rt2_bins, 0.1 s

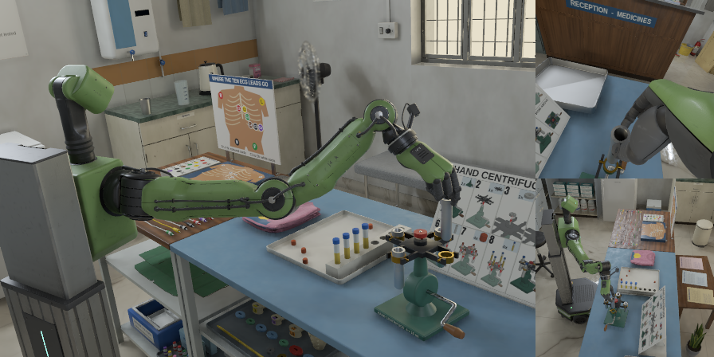R 319 -822 327, 32 -15 -93, -46 -89 -2, 13, tips 15 27 124, 15 66 126, 7 44 66, -10 42 59. Base. Camera -766 -1141 791, 77 55 -33, 55 -83 -10

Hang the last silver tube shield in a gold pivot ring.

0 128 128 127 126 128 124 255 128 128 128 128 128 128 128 128 128 128 128 128 128 128 128
